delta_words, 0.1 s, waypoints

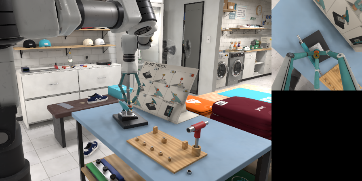R -32 327 1033, 0 100 0, 81 0 -58, 21, tips 0 -18 199, 14 8 199, -15 9 199. Base. Camera 437, 0 25 97, 100 0 0

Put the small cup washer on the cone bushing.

R left 1 down 2 tipaway 0 close 14t500502500i497498499m503497500
